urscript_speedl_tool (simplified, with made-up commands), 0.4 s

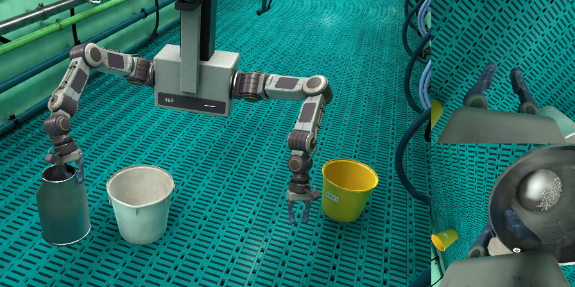R -391 841 1089, 31 89 -34, -95 29 -11, 4. L 308 928 1046, 4 91 -41, -99 0 -11, 25. Base. Camera 1286, 3 53 85, 100 -5 0

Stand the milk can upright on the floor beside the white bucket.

right: speedl(in_tool([0.000, 0.000, 0.000, 0.00, 0.00, 0.00]), a=5)
right: rq_move(255)
left: speedl(in_tool([0.000, 0.000, 0.000, 0.00, 0.00, 0.00]), a=5)
left: rq_move(166)
set_base([0.109, 0.012, 0.314])
